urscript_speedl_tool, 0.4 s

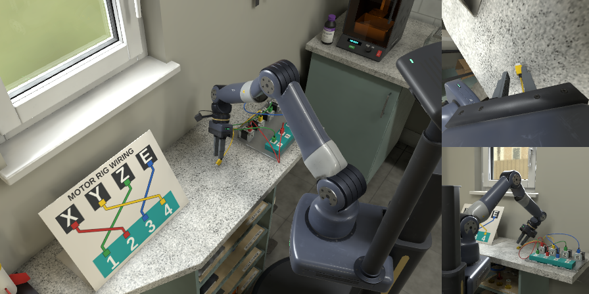R -6 1132 1096, -6 84 -54, -44 46 77, 28. Base. Camera 1180, 0 71 71, 100 0 0

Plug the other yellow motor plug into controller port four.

speedl(in_tool([-0.009, 0.023, 0.042, 0.12, -0.02, 0.15]), a=5)
rq_move(190)
set_base([0.000, 0.000, 0.000])
